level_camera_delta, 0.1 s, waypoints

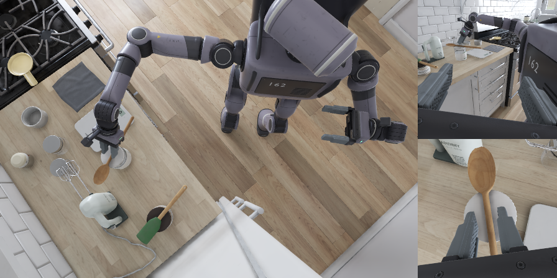R -373 928 118, -24 82 -52, -91 0 41, 30. L 388 781 196, -98 7 17, 18 19 97, 94. Camera 1076, 0 98 18, 100 0 0

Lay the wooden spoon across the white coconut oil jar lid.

R520470520500501500500 L500500500
